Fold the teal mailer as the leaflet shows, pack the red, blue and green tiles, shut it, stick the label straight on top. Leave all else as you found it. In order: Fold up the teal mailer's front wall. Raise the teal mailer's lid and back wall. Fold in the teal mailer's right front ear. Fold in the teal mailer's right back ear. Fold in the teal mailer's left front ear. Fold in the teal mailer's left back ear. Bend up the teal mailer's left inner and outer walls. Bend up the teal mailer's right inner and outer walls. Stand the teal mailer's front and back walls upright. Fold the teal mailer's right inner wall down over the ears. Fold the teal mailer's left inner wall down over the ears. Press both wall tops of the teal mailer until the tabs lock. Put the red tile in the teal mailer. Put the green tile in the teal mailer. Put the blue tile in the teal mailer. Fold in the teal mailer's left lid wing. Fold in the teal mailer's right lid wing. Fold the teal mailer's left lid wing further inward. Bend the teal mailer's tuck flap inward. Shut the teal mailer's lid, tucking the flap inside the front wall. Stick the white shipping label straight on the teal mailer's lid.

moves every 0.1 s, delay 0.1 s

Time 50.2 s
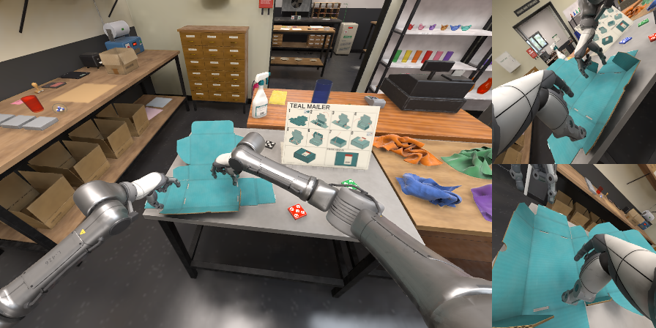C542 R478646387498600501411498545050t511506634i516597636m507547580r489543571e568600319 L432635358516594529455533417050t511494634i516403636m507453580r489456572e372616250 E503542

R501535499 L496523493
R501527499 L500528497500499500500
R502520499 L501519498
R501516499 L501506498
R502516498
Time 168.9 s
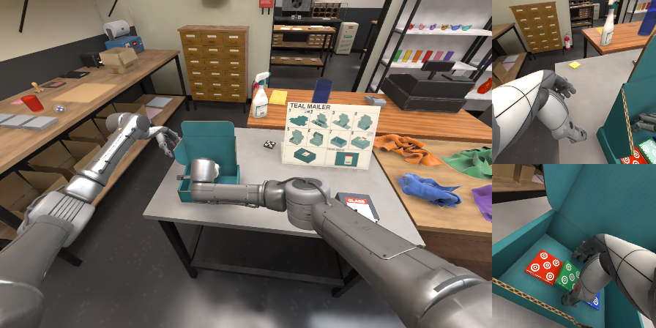C542 R463659392501600503501497600083t511501634i525600635m507600636r489601632e539591320 L424630421547588494499494400083t511498633i525399635m506399635r489399632e396596310 E503542

R501513498m500502499e493503497
Rt500501500
hold
hold
hold
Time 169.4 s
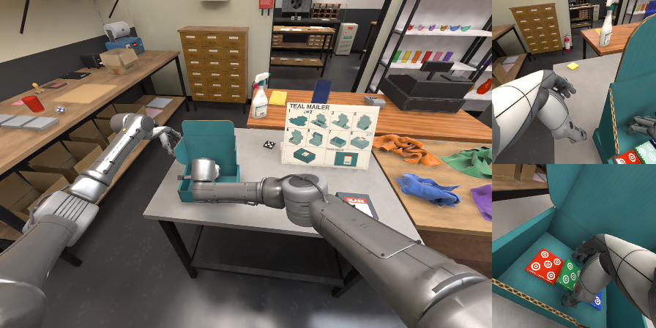C542 R462660393500600501501499600084t510501633i525600635m506600635r489601632e537589322 L425630422547588495499495400083t511498633i525399635m506399635r489399632e396597312 E503542

Rm500502501 L509498489501500498500t501496500i500504500m500502500r500501500
Rt500502501 L517497480502499496500t501493500i500507500m500505500r500504500
L516499480501499495500
Rm500503501 L510499488500500496500t501494500i500507500m500505500r500504500
L508500493499500496500t501494500i500506500m500505500r500504500
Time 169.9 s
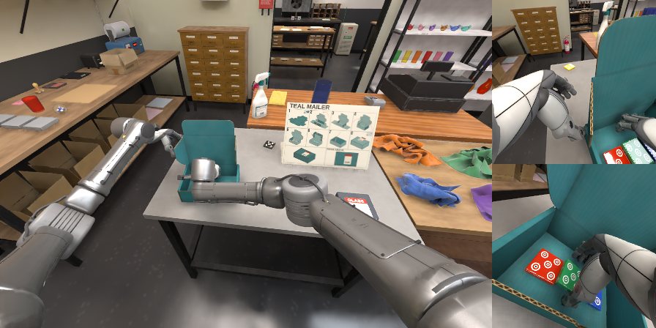C542 R462660393500600502501498600084t510500633i525600635m506600635r489601632e537589322 L429629417550587497500497400074t511493633i525404635m506402635r489401632e394602306 E503542

L508500494500500496500i500506500m500505500r500504500
L508501494500500497500t501495500i500506500m500505500r500505500
Rt500503501 L507500495500500497500t501496500i500506500m500505500r500505500
Rm501504501 L507500496500500497500t501496500i500505500m500505500r500505500
L508501496500500496500i500505500m500505500r500505500
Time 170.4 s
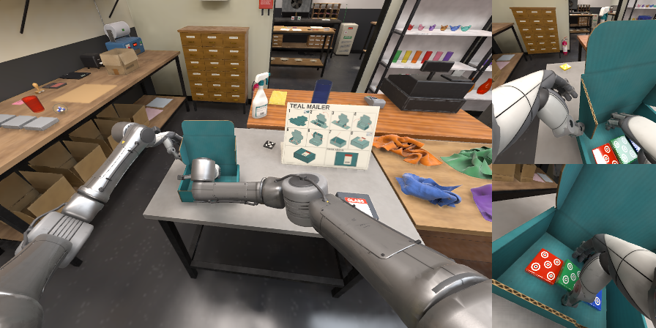C542 R462660393500600502501498600084t510501634i525600635m506600635r489601632e537589322 L434629413555583497500497400058t513486633i525413635m506410635r489407632e393605303 E503542

L508501497499500496500t500497501i500504501m500505500r500505500
L509500498499500497500t500497501i500504500m500505500r500505500
L511500500500500497500t500497500i500505500m500505500r500505500
Rm501505500 L513501501500500497500t501496500i500506500m500505500r500505500
Rt501503500 L513501502500500497500t501496500m500505500r500505500
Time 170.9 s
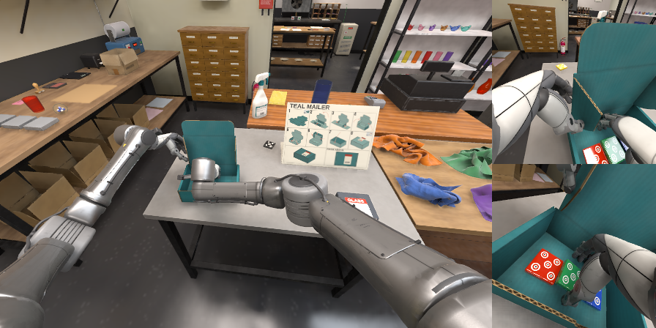C542 R462660393500600502501498600083t510501634i525600635m506600635r489601632e537589322 L438629411561579497500496400044t513480634i525421635m506418635r489416632e394608302 E503542

L511501503500500497500t500501500i500505500m500505500r500505500
L509501504i500506500m500505500r500506500
L507501505500499499500i500506500m500505500r500506500
Rm501505500 L506501504500499499500i500505500m500505500r500506500
Rt501504500 L504501503500500498500i500506500m500505500r500506500
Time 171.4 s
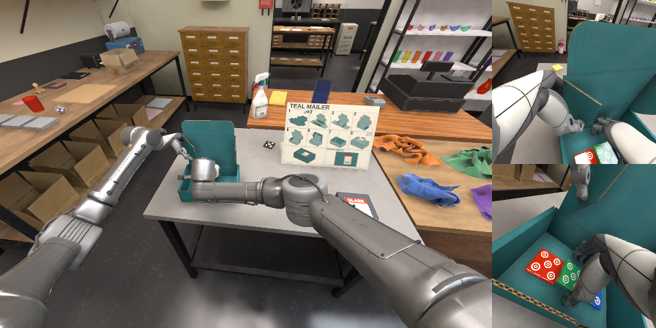C542 R462660393500600502501498600083t510501634i525600635m507600635r489601632e537589322 L443629413564577497500496400037t513481634i525430636m506426635r489425632e397609303 E503542

L503501503i500506500m500505500r500506500
Rm500505501 L503501503500500499500i500506500m500505500r500506500
L503501503i500506500m500505500r500506500
L502501503500499499500i500506500m500505500r500506500
Rt500504501 Li500506500m500505500r500506500
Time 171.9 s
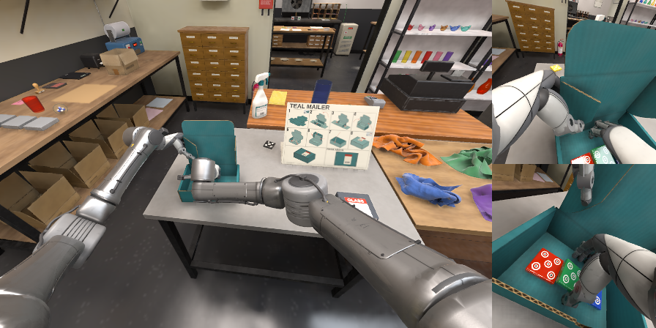C542 R462660393500600501501499600083t511501633i525600635m506601635r489601632e537589322 L445630414566575497500496400029t513482634i525439636m506434635r489434632e399609305 E503542

L500501501500500499500i499505500m500505500r500506500
Lm500505500r500506500
Lm500505500r500505500
L501500500t501495500i500502499m500503500
Lt501490499i500505498m500500499r500506499
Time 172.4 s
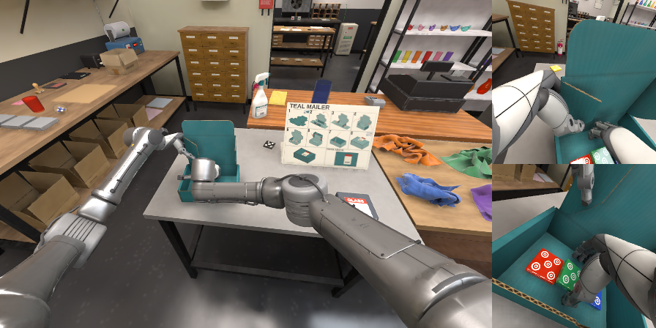C542 R462660393500600502501498600083t511501634i525600635m506600635r489601632e537589322 L445630415567574497500496400022t513482634i525445636m506442636r489443632e399609305 E503542

Rm501506501 Lt501486499i499506498m500500499
Lt501490499
Lt500491499i498507497m500502499
Lt500493498i498507497r500502499
Lt500492498i498507497m500502499r500502499
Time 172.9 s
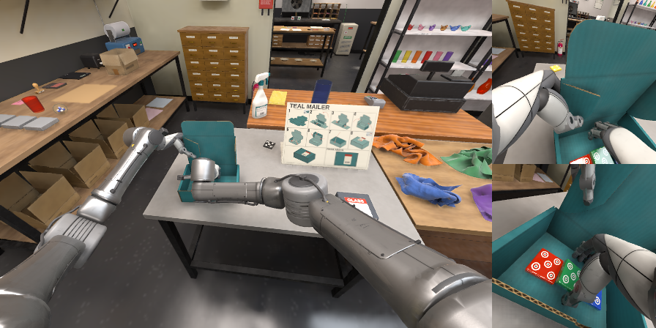C542 R462660393500600502501498600083t511501634i525600635m506600635r489601632e537589322 L445630415567574497500496400011t515473634i524449635m506443634r489448631e399609304 E503542

Rt501504501 L500500500t499493499i499506498r500502499
Lt499492499m500503500
Rt500503501i500502500m501508501r500502500 Lt499495499i499504498m500502500
R501511499t500498501i500505500m501512500r500505500 Lt500499499i499501499m500499500r500501500
Rt499494501i500509500m501517500r500508500e498502498 L497499500500500501500t500501500i499500500r500499500
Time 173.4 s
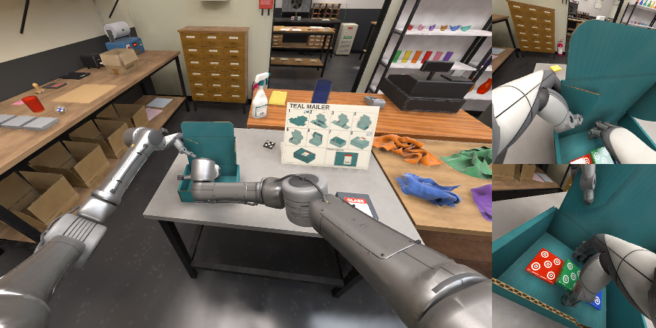C542 R462660393501600502501498600083t511501634i525601635m507600635r489602632e537589322 L445630414567574497500496400006t515471634i525450634m506447634r489449631e399609304 E503542

R501510499t498489498m501523498r500510499 L488498498500500504500t500501500i500499500m500497500
R501508498t498487496m500523497e500498501 L478497498500500506500t500501500m500498500r500499500
R502500498t498487496i500503500m500522497 L467497500500500507500i499500499m500498500r500499499
R502487500t499491497m500518496r500501500 L462497502500500506500t500502499i500497499m500496500r500497499
R502464501t500497499 L467498500500500505500t499506500i501489500m500489501r500492500
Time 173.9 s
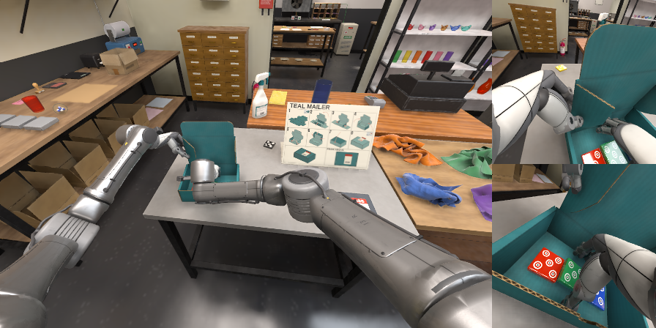C542 R462660392501600503501497600104t509490632i525611635m507619635r488613631e538587323 L436629414561579497500497400012t515474634i524447635m506443634r489447631e395606303 E503542

R501446497t500498499m500506497e513473512 L478498493500500504500t499508500i501480501m500485501r500488500
R502439492504499500500t500499500m500503498e515471513 L492500485500499503500t498510501i500478501m500484501r500485500
R503439488511499500500t500501500m500499499e517474512 L502504478499497502500t498510501i500481501m500484501r500482501
R504442483520499500500t500501501m500491502e520481509 L508509473499496502500t498511500i500485500m500486500r500480501
R505447481527499499500t500500501m500489502e517487506 L510511470499495502500t498511500i500488500m500487500
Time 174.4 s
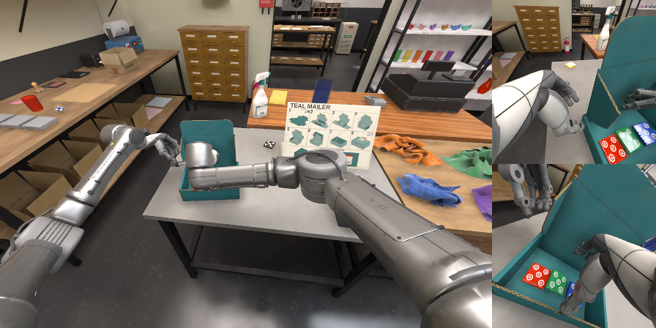C542 R463639391500600507501493600104t509490632i525612635m507625633r488613631e547575328 L426630410556583498502496400041t513483634i525426635m506426635r489432631e389606297 E503542

R505455483531500499500m500491502e511493503 L512512468499495502500t498511500i500488500m500488500r500486500
R505462488532500500500e505498501 L512511469498496501500t498511500i500489500m500489501r500486500
R505466493532500500500e502503499 L512512473498497501500t498510500i500489500m500489501r500485500
R506469496533500499500m500499500 L511513479499497501500t499509500i500490500m500490500r500488500
R505473499533500499500 L509515487
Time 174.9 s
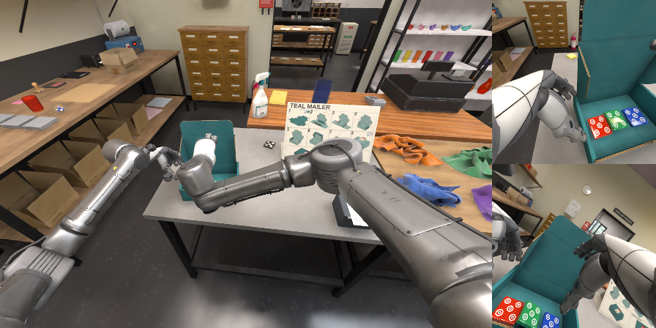C542 R465614386500584555500445584104t509490633i525612635m507614635r488613631e553572330 L431636395554584500510494401078t510500634i525406635m506406636r489406632e387615285 E503542

R503477504530500500500 L506515495t500501500
R500482512524500500500 L504514499t500498500
R498488522518500500500e486499499 L502510499t500497500
R494497536514500500500e478501497 Lt500499500
R491504547513500500500e471507493 L501509499t501496500
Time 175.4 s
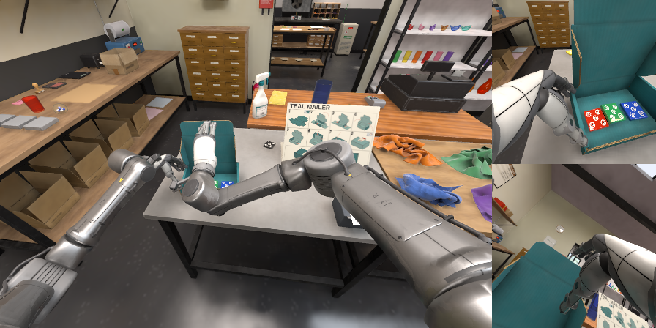C542 R466600393500544590500410544104t509490633i525612635m507613635r488613631e549573330 L434642392553584503513495401092t509506634i526398635m506398635r489397632e388619281 E503542

R489506549511500500500 L502509500t501496500
R491505540509499500500 Lt501495500
R496502521505499500500 Lt500488502i498505501m500503500
R500501506 Lt501473502i497513501m500507500
Lt501468502i497515501m500508500
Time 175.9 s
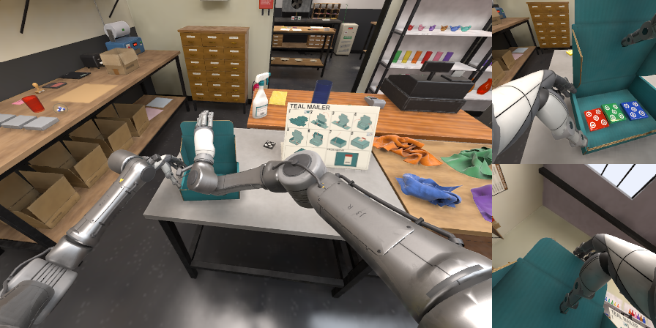C542 R462601413500528596500404528104t509490633i525612635m507613635r488613631e536578326 L434642392554584503513495401093t509507633i527398636m506398635r489397632e389619281 E503542

Lt501474502i497512501m500504500
L503509499t500482501i497507500m500499500
Lt500491500i498502500m500496500
Lt500495500i498500500m500496500
Lt500497500i498499500m500496500
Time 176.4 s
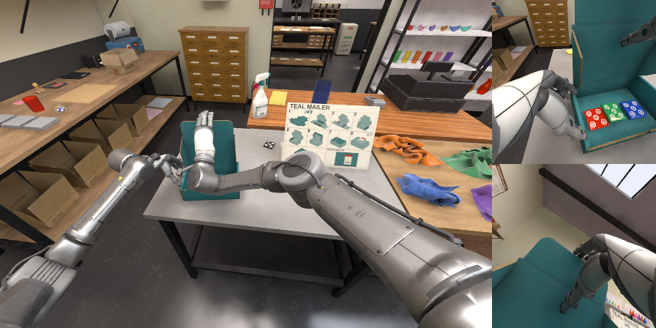C542 R461601414500527596500404527104t509490633i525612635m507613635r488613631e536578326 L433642392554584501512494401079t511497635i527402636m506403635r489397632e388618282 E503542

Lt500498500i498498500
Lt500499500i498497500m500498500
Lt499500500i498496500
Lt500501500m500499500
R501503499500499500500
R500508497500497500500
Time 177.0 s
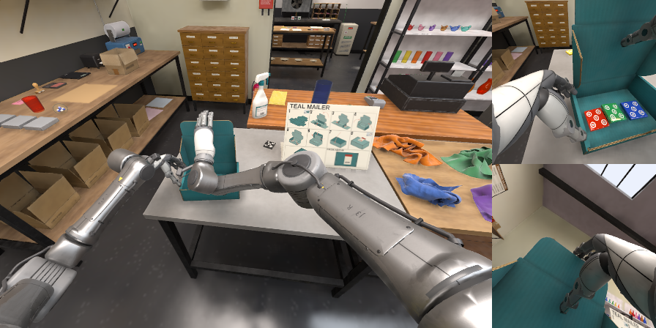C542 R461601414500528596500404528104t509490633i525612635m507613635r488613631e536578326 L433642392553584502512495401082t511499634i527403636m506399635r489397632e388618282 E503542

R500510494500496500500 Lt500502500i498495499m500499500
R500508492500496500500
R501506490
R501505488
R501505486
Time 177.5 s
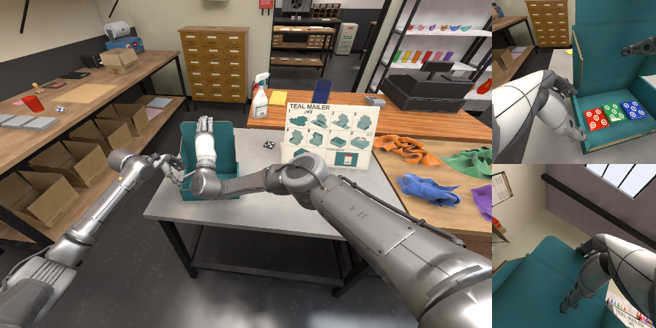C542 R461605411495527596498404527104t509490633i525615634m507613635r488613631e538579326 L433642392554584502512494401082t510499634i527403636m506398635r489397632e388618282 E503542

R501506486e502501500
R502508486i500494502e501502500
R502511487i500492503
R501514487i500490504r500497501
R501517487i499487505
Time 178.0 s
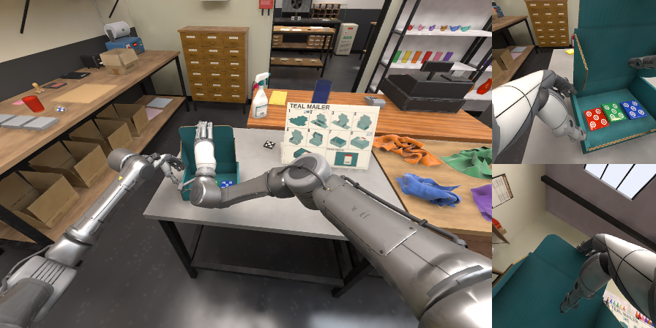C542 R461607403495527596499404526104t509490633i525621631m507614635r488617630e540580327 L433642393553584501512494401082t511498634i527402636m506398635r489397632e388618283 E503542

R501522489i499484506r500493502
R501526492i500480507m500496501r501491503
R502527493496500500500i500478507r501491503
R502521490495500500500i500483505
R502517486494500499500m500501500r500501499e502505498
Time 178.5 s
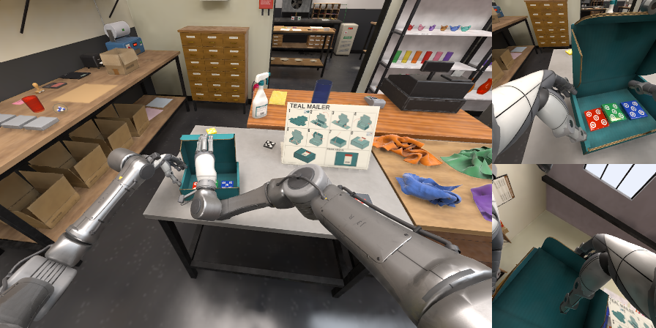C542 R462617397494528596499404528104t509490633i525609636m507612635r489610632e540586324 L433642393554584501512494401082t510499634i527403636m506398635r489397632e388618283 E503542

R501515485494500499500m500501500r500503499e502503499
R501515484493500499500i500494501e503504499
R502515484491500500500i500497501e505505499
R502510489493500500500i500499500
R501505495i500501500
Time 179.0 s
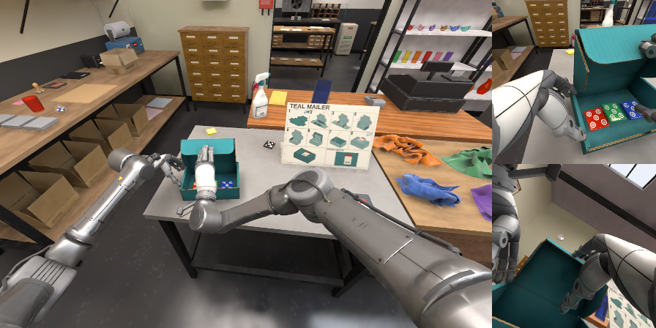C542 R462625389494539592498408539102t509490633i525605637m507613635r489613632e542588323 L433642392554584501512494401082t511498634i527403636m506398635r489397632e388618282 E503542

Ri500502500
Ri500502500
Ri500501500
Ri500501500
hold
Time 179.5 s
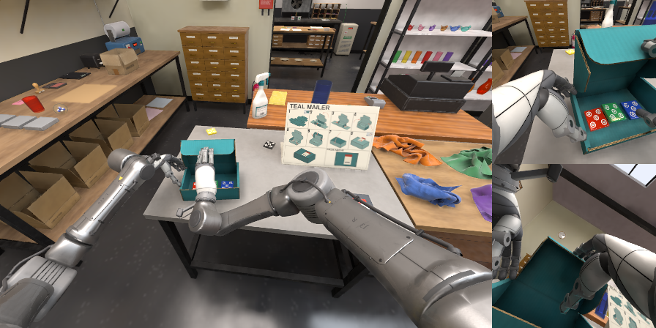C542 R462625388494540592498408540104t509490633i525612635m507613635r489613632e543589323 L433642392554584501512494401082t511498634i527403636m506398635r489397632e388618282 E503542

R501495503497500500500t501504501i500499500r500498500
R500480511493500499500t501507501i500499500r500496500
R500466519488500499500i500499500r500496500
R500462522486499500500t501504500r500496500e514466515
R500466524484497503500t501503499r500501500e514465514
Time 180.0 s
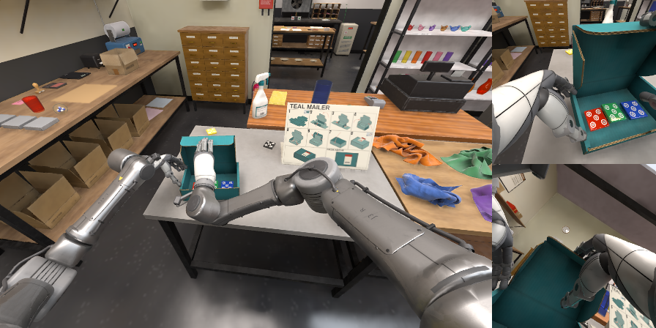C542 R462616393495551586497414551100t510497634i525612635m507613635r489610631e546583326 L433642392554584501512494401082t511499634i527403636m506398635r489397632e388618282 E503542

R501477527481492507500t500505501i500493502m500497500r500499500
R503488527478489509500t500519502i499484503m500492501r500498500
R505497523475490509500t500499500i500498500m500499500r499500500e525481506
R503502516474493507500t499496499i500501499m500499500r500498500e515480505
R502505506474496503500i501502498m500497499r500496500
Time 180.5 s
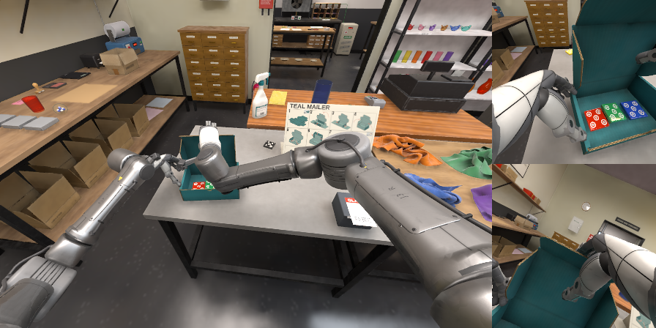C542 R461610404477578559496439579084t511506635i524603636m507609636r489608631e557569332 L433642392553585501512494401082t510499634i527403636m506398635r489397632e388618282 E503542

R501506495476498500500
R502503480480500499500m500495500r500497500
R503501469484500499500t500510501i500495501e506486502
R503502464484500499500t500499499i500499500m500498500e506484502
R503504464483500499500t500498499
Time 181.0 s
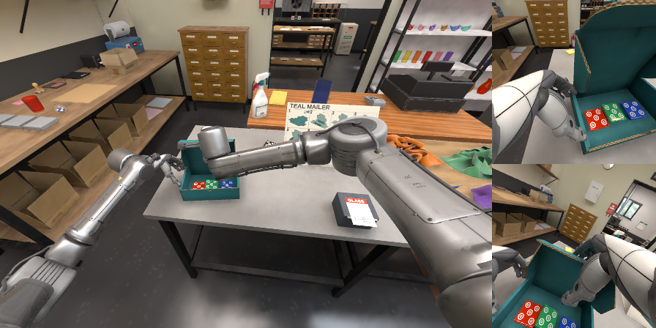C542 R462613395476593526495472596083t511504635i525603635m507604635r489604631e561560333 L433642392554584501512494401082t510499634i527403636m506398635r489397632e388618282 E503542

R502508464481500499500i499499500
R502513466481500499500m500498500
R502518470482500499500
R502520477483500499500r500498500e497502500
R501517489487500499500i500501500m500497500
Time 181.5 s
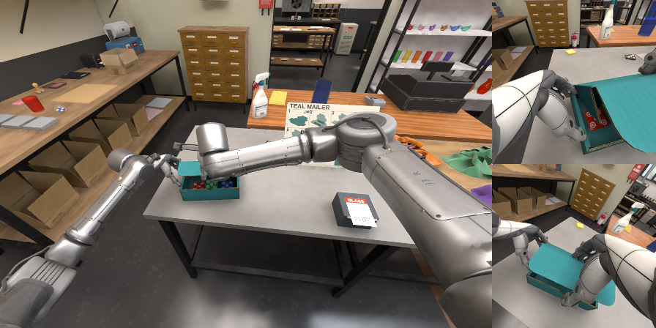C542 R463619377477597496495503600088t510500633i524602635m507604635r489605631e563557334 L433642392554584501512494401082t510499634i527403636m506398635r489397632e388618282 E503542

R501514502491500499500
R500513513494500499500m500497501
R500513520
R500512521505500500500m499499501
R501513519510500501500
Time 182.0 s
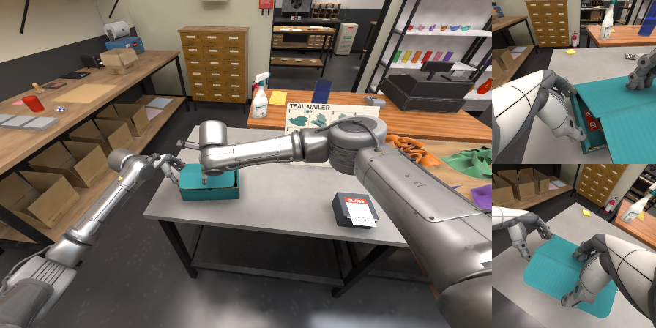C542 R463626381479596484495515599086t510500633i525603635m507601635r489603631e560559334 L433642392554584501512494401082t510499634i527403636m506398635r489397632e388618282 E503542

R500513519510500501500m499501500r500501500
R500514520e491510498
R500514522t500502501m500501500e488507498
R500513520
R501508512t501505501
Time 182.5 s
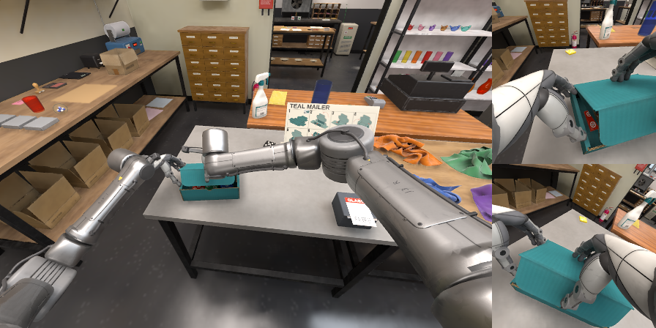C542 R462632390478597494495505600090t510496633i525603635m506602635r489604631e556564333 L433642392554584501512494401082t511498634i527402636m506398635r489397632e388618282 E503542

hold
R501501501i500498501r500498500
R501501501500500500500t501512502i500495501m500498500r500494500
Rt501517502i500492501m500496500r500494500
Rt501519502i500492500
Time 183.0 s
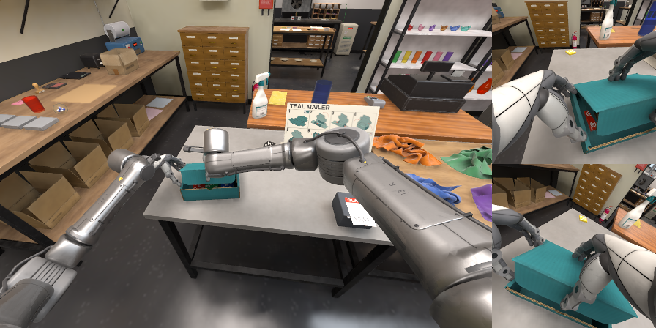C542 R462634393478597494495505600090t510495633i524600636m506602635r489600631e554565333 L433642392554584502512495401083t510499634i527402635m506398635r489397632e388619282 E503542

Rt500516502i500496500
Rt500512501m500496500r500497500
R501504499502500501500t500511501i500501500 Lr500499500
R501509497507500501500t500506501i500504500m500499500r500501500 Lt500502500i498495500m500499500
R501514495511500501500t499500500i500509499m500503500r500505500 Lr500499500
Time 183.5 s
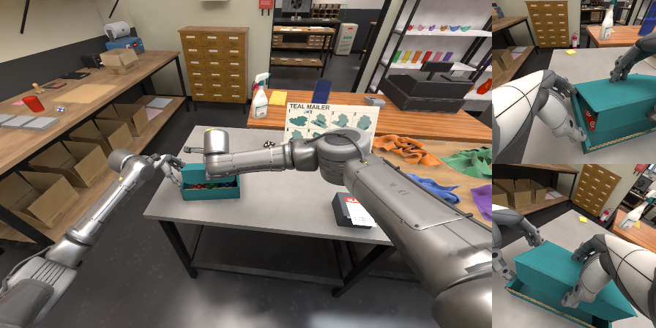C542 R462634393478597495494504600083t510499634i524595636m506601635r489599631e555566333 L433642392554584502512495401083t510499634i527402635m506398635r489397632e388619282 E503542

R501517494512500501500t500498500i500510499m500504500r500506500 Lm500499500r500499500
R501512492510500501500m500504500r500506500 L502505499t500503499i497494499m500499500
R501499487t500501500r500504500e507505499 L499497499t499504499i497492499
R501492481505501498500r499502501e504496501 L493485499i497492499
R501492474512502493500t500503501m500497501e494498501 L485470499t500501500i497493499
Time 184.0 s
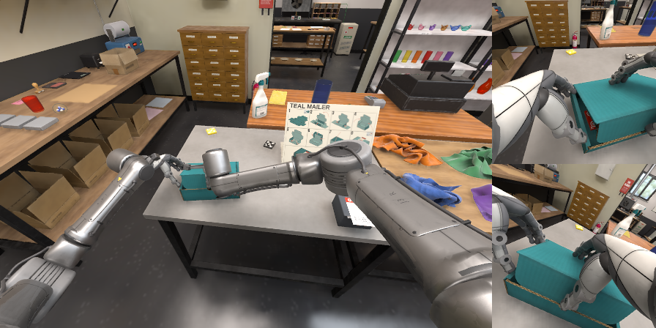C542 R462637389477597512494486599096t509494633i525605635m507608635r489608631e559573330 L433641391553585501512494401089t510502634i525396635m506396635r489396632e388618281 E503542

R500496469519503489500t500503501r500499500e486505498 L484467497i499500500
R498499467522503488500t500503501m500498500e479509496 L491480496t500499500i501502500
R499503471518503489500e478511495
R500510478509502493500e484510496
R501514485500501496500t500499500m500497500
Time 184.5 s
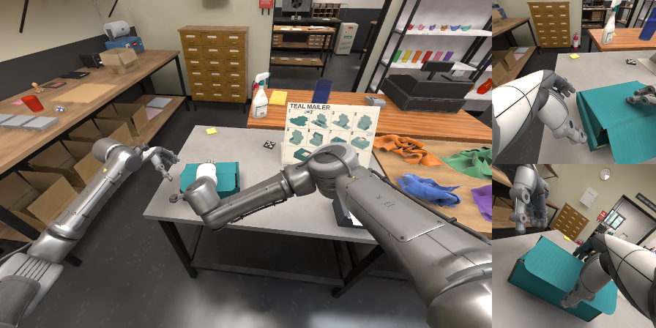C542 R463636377494591540495460591094t510497634i525607635m507607635r489607631e553575330 L428632391553585501513494401090t510502634i524396635m506396635r489396632e383614282 E503542

R501515490493500498500
R501514493490500499500i500498501
R501512495491500500500
R501510496493500500500i501497501m500497501 L500499499
R501510498494500500500
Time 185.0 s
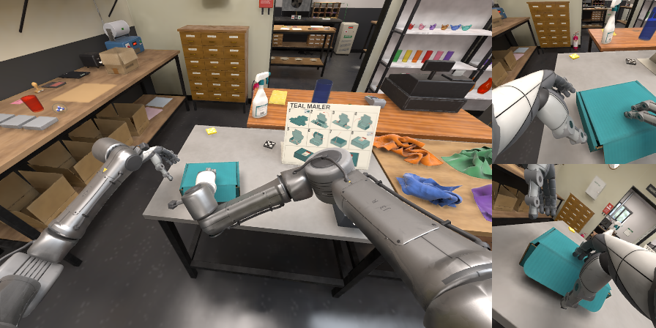C542 R463644372498595532494468595094t510496634i525606636m507607635r489607631e551577328 L428632391553585501513493401090t510502634i525396635m506396635r489396632e383613282 E503542

R501510498495500500500m500496500
Ri500498500m500495501
R501504499m500493501e498496501
R501493500m500492502e501491503
R502484499i500496501m500491502e503488504
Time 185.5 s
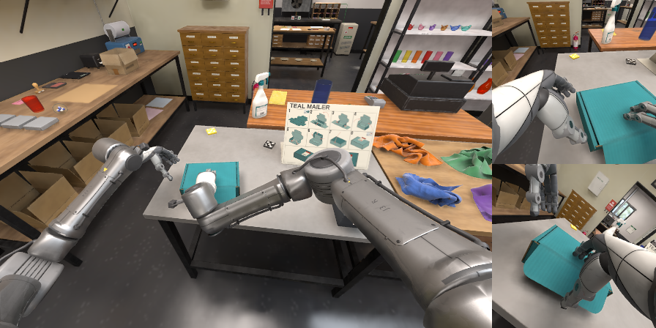C542 R463645372498596529494471596096t510496634i525607635m506609634r489607631e551578329 L427632391553585501513493401090t510502634i525396635m506396635r489396632e383613283 E503542

R502476498i500498500
R501477497i500501500
R501487498
Rm499500500
Rm500501500
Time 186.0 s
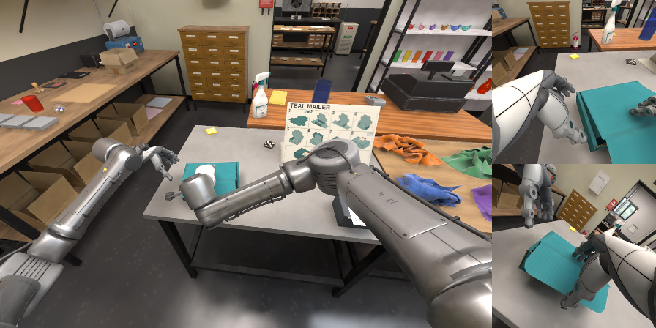C542 R463637371498596526494474596091t510496634i525605636m506602636r489607631e553572330 L428632391553585501513494401090t510502634i525396635m506396635r489396632e383613282 E503542

Rm500502500
Rm500502500
Rm500502500
R501498497m500502500 L502498498
hold
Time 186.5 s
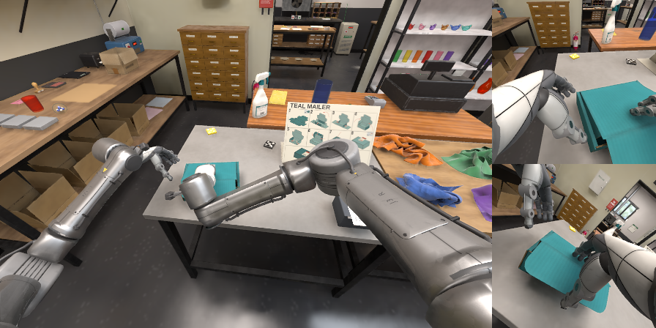C542 R463637371498597526494474596092t510496634i525605636m506604636r489607631e553572330 L428632391553585501513493401090t510502634i525396635m506396635r489396632e383613282 E503542

L501498498
Rm500500499
hold
R501499499499500501500m500501500r500498500 L502500499
R502492501495498507500t501503500m500501500r500497500 L507507501500497500500
R504483504491497513500t500507501i499496501m500497500r500494500 L514514503500495500500
R505479507488497515500t500506501m500496500e529491503 L516518503500495500500
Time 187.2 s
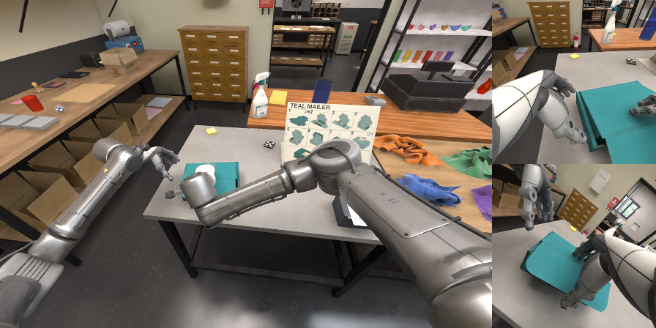C542 R463636371497597525494475597094t510496634i525605636m506606635r489606631e555572330 L428632391553585501513494401090t510502634i525396635m506396635r489396632e384614282 E503542

R504481511486498512500t500505500i500496500m500496500r500496500 L513518502500497500500
R501485516483499507500t499502500i500498500r500502500 L507515500
R499488520481500502500t499502500i500499500m500498500 L504512499500499500500
R499489522480500500500t499496499i500502499m501500500 L502510499
R499489521481500499500m500501500 L502509499
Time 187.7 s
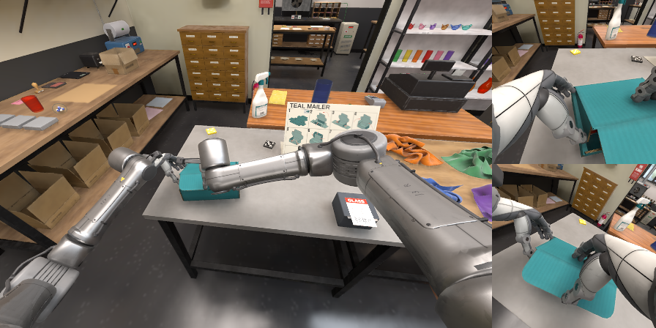C542 R463628377478597496494503600082t511504635i525601636m506602635r489602631e562565332 L433641392553585504519493402090t510502634i525396635m506396635r489396632e389619281 E503542

R500492514488500500500m500501500
Li499500501
hold
L503508498
Lt500498501i499500500
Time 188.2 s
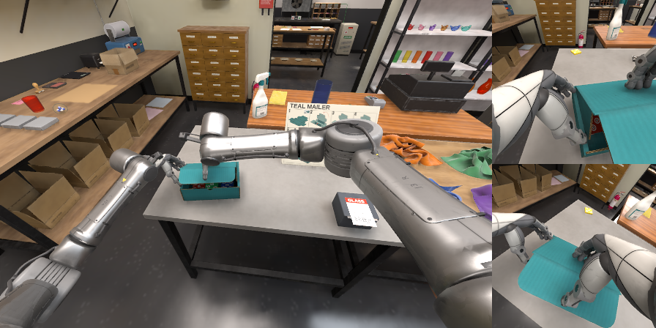C542 R463625383478595478493521598087t510500634i525603635m507603635r489603631e558561333 L433642393553584505520494402091t510503633i525396636m506396635r489396632e390620282 E503542

hold
R501501500
hold
Li499499500
Lt500494501i499502500m500502500
Lt500489501i499505501m500503500
Lt500485501i499507501m500504500
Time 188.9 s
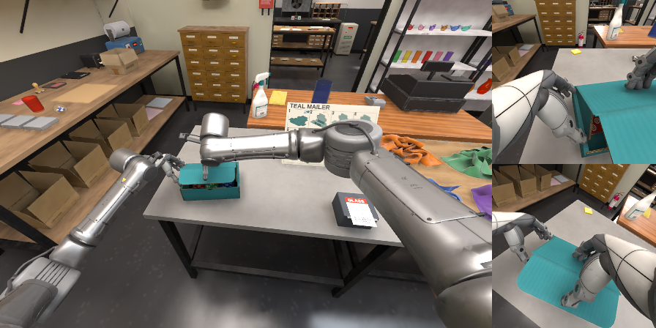C542 R463625383479595478493521598087t510500634i525603635m507603635r489603631e558561333 L433642393553584505519493402090t510503634i525396636m506396635r489396632e390620282 E503542

R502504500504500500500m500499501 Lt500487501
R502512498514500500500e508510498 Lt500489501i499506501m500501500
R502517500518500501500 Lt500492501i499505500m500499500
R500517508513500502500 Lt500494500i499503500m500498500
R499515516506500501500m500500499 Lt500496500i499502500
